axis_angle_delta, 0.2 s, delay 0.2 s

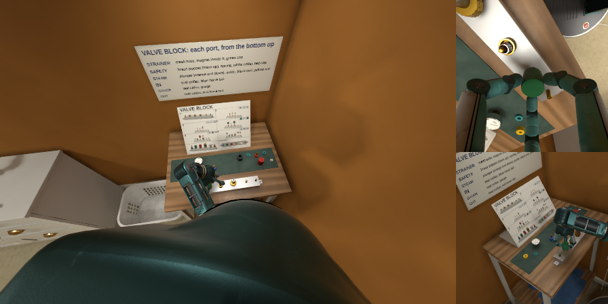R 338 222 80, 0 0 -100, -78 63 0, 35, tips 0 -25 152, 24 14 152, -22 13 152. Base. Head 20 57. Camera 97 25 844, 51 18 -84, 34 -94 0

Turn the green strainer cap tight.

position: -0.1 -0.1 0.0; rotation: 0.00 0.01 1.00 53.2; gripper: 3.2; thumb: 0.0 0.1 0.1; index: -0.2 -0.1 0.1; middle: 0.2 -0.2 0.0
base: 0.0 0.0 0.0
